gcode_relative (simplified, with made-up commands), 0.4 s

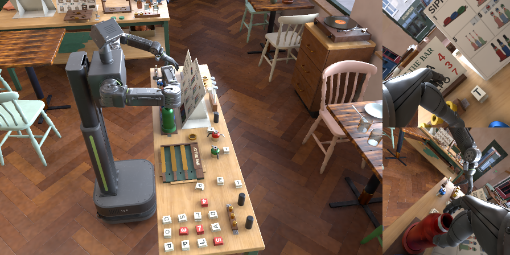R 357 149 181, -3 1 -100, 1 100 1, 50, tips 13 8 105, 20 71 106, 6 70 105, -8 35 52, -18 33 47. L 410 447 125, 0 0 -100, -100 1 0, 81, tips 13 10 103, 18 -89 104, 3 -90 105, -11 -90 102, -24 -88 86. Base. Camera 323 -1529 1312, 9 74 -66, 99 -12 -1

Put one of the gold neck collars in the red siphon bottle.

T1 G91 G1 X0.0 Y-0.4 Z39.8 A0.0 B0.0 C0.0 S50.6
T1 M100 (ring) 0.0 -0.2 1.8
T1 M100 (little) -0.2 0.2 0.5
